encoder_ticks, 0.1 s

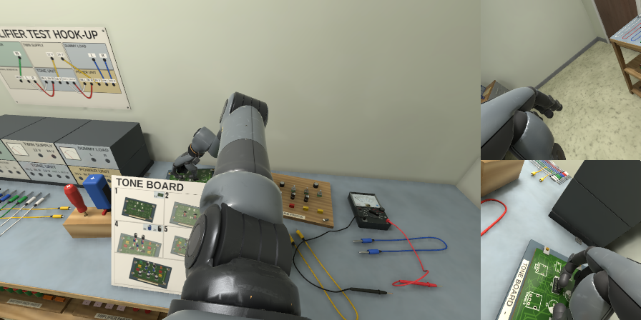R joints 30 102 -98 65 24 33 82, 372 -741 25, -4 -1 -100, 99 -11 -4, 11, tips 17 26 107, 26 64 108, 6 44 75, -13 41 67. L joints 55 74 -21 121 72 -96 51, 556 242 384, 0 0 -100, -100 0 0, 96, tips 17 13 122, 29 -106 123, 6 -107 125, -18 -107 121. Torso joints 686. Base. Head -83 35. Camera 60 -87 608, 10 -81 -58, -99 -12 0
2393,3207,934,2784,2324,2418,2984,11,17,26,107,26,64,108,6,44,75,-13,41,67,2674,2886,1804,3427,2867,956,2630,96,17,13,122,29,-106,123,6,-107,125,-18,-107,121,686,0,0,2048,1103,2451

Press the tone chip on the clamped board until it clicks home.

2385,3190,933,2771,2333,2417,2976,12,17,27,108,26,65,109,6,44,75,-13,41,67,2679,2883,1799,3426,2865,954,2632,96,17,13,122,29,-106,123,6,-107,125,-18,-107,121,686,0,0,2048,1104,2452
